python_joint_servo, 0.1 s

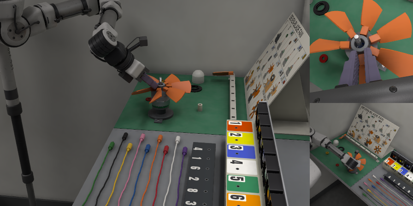R joints -52 98 96 134 -52 -102 61, 700 4 937, 57 42 -71, 60 -80 2, 11. Torso joints 627. Base. Camera 909 -1207 1437, -15 90 -42, 99 16 -1
arm.servo_j([-0.902, 1.717, 1.673, 2.347, -0.914, -1.780, 1.066])
arm.gripper.move(0.011)
torso.move(0.627)
base.move(0.000, 0.000, 0.000)

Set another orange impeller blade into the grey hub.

arm.servo_j([-0.887, 1.731, 1.681, 2.336, -0.931, -1.783, 1.038])
arm.gripper.move(0.026)
